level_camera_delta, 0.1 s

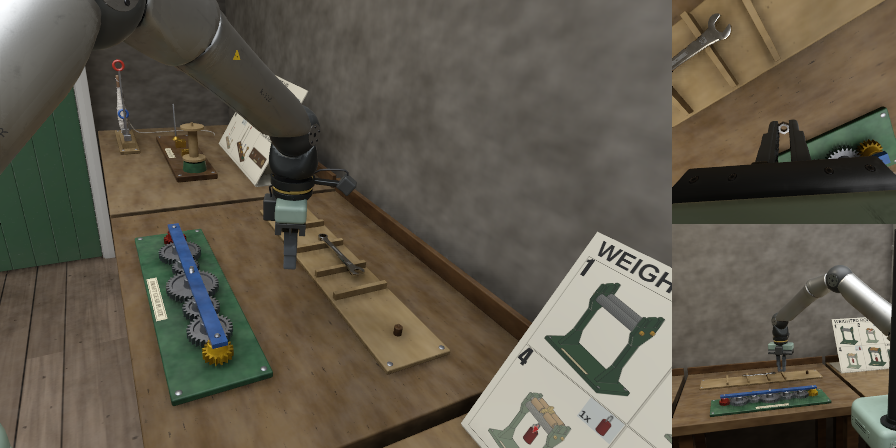R -50 404 683, 0 100 0, 4 0 -100, 12. Base. Camera 496, 3 44 90, 100 -7 0

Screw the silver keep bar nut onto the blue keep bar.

R453499501500462500496 B500500500
